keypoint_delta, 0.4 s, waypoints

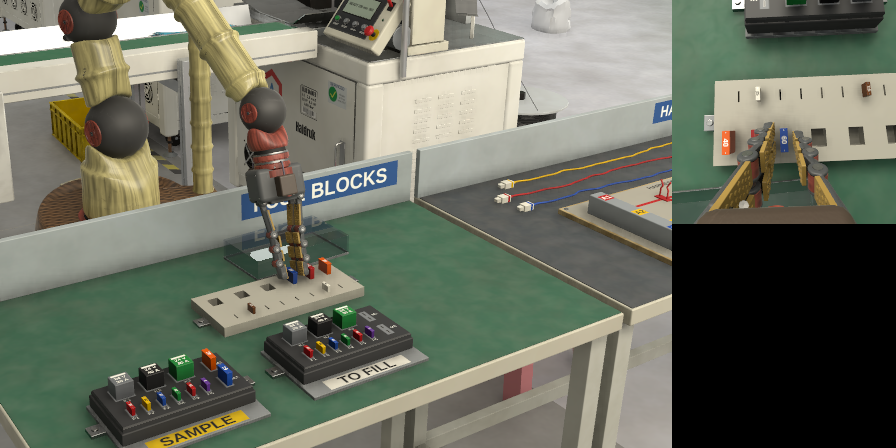R -65 802 1655, 18 94 -28, -83 -1 -56, 23. Base. Camera 848, 1 40 92, 100 -2 0

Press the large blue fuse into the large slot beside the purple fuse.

R499500500482500488519500513
